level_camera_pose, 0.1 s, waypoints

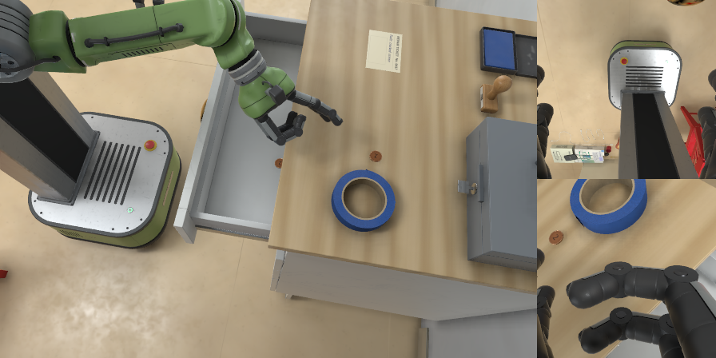R 69 652 331, 56 67 -49, -76 19 -62, 36, tips 18 -74 147, 18 -22 98, -18 -22 98, -18 -74 146. L -190 569 632, 0 100 0, -17 0 -99, 126, tips 18 74 147, 18 -74 147, -18 -74 147, -18 74 147. Camera 719, 2 93 37, 100 -2 0
R517663333556567451424519438036t500500500i500500500m500500500r500500500 L453642408500600500483500401126t500500500i500500500m500500500r500500500

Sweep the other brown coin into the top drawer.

R534664334557567452424520438036r500501500 L452642408
